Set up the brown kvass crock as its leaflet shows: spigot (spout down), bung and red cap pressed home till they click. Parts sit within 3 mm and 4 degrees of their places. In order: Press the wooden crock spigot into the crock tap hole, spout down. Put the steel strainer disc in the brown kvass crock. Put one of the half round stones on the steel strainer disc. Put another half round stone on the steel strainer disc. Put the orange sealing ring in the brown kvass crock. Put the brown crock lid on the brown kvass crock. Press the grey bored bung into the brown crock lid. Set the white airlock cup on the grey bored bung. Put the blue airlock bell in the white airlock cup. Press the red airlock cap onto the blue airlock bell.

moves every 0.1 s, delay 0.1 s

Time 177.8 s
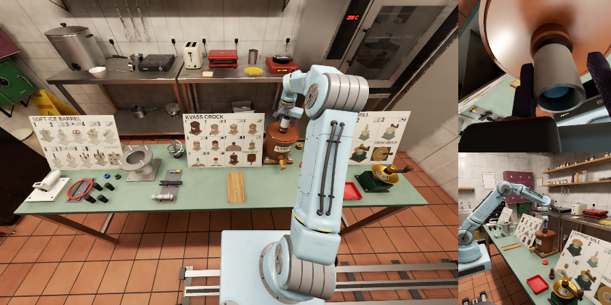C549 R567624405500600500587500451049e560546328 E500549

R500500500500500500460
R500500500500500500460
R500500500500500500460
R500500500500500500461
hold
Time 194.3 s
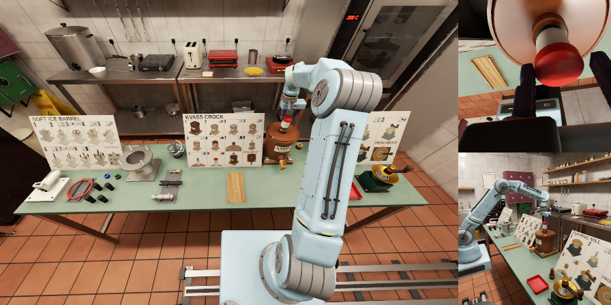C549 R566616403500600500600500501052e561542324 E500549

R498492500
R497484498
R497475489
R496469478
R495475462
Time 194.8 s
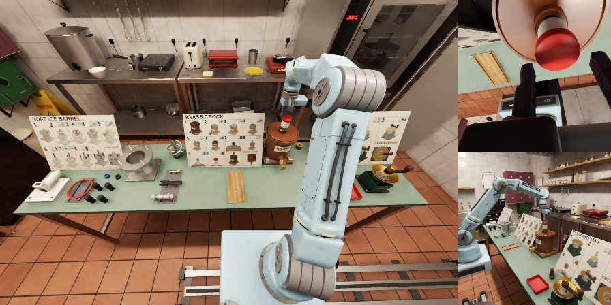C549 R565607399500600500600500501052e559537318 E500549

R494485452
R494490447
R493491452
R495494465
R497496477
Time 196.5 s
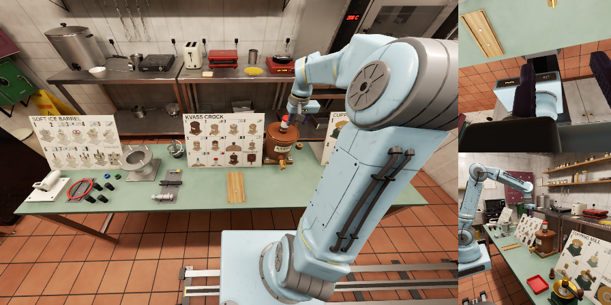C549 R561599370500600500600500501052e554523293 E500549

done
